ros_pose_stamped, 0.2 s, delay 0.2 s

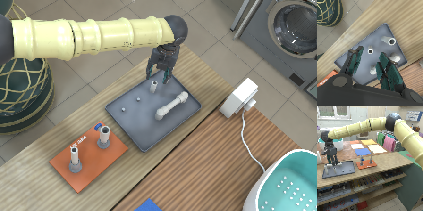R 835 -35 131, 0 0 -100, 97 23 0, 46. Camera 922 -694 1103, -3 49 -87, 90 40 19
pose: {position: {x: 0.8348, y: -0.0350, z: 0.1312}, orientation: {x: -0.621, y: -0.783, z: -0.002, w: 0.001}}
gripper: {position: 0.0457}

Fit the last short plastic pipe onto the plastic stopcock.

pose: {position: {x: 0.8355, y: -0.0330, z: 0.0778}, orientation: {x: -0.621, y: -0.784, z: -0.001, w: 0.001}}
